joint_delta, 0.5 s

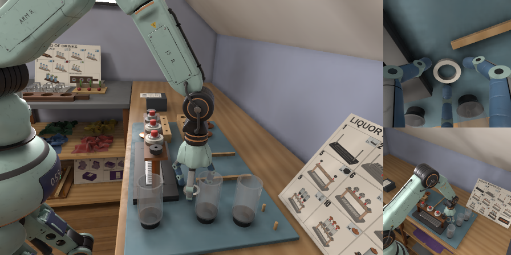R joints 15 37 104 4 32 32, 464 -128 27, 0 0 -100, 64 -77 0, 60, tips 0 -38 147, 33 19 147, -33 19 147. Torso joints 284. Base. Camera 328 -634 449, 21 89 -41, 98 -20 7

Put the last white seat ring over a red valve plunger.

R499501499500500501468t500510500i489494500m514492500 B500500500
